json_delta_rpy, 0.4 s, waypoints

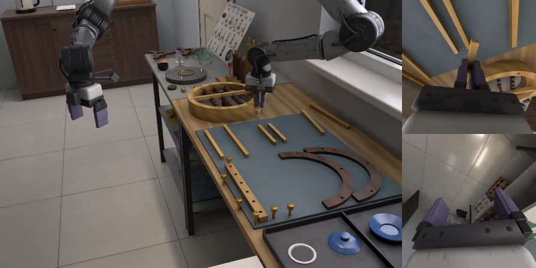R 558 -85 198, 0 0 -100, 0 100 0, 94. L 45 201 111, 0 0 -100, 28 -96 0, 11. Base. Camera 1213 772 669, -72 -51 -46, -56 83 -4

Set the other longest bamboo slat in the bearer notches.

{"right": {"position": {"x": -0.1, "y": -0.1, "z": -0.1}}, "left": {"position": {"x": -21.7, "y": -120.8, "z": 0.0}, "rotation": {"roll": -0.1, "pitch": 0.2, "yaw": -26.4}, "grip": 0.00}, "base": {"forward": 0.0, "left": -0.1, "turn_left": 0.0}}
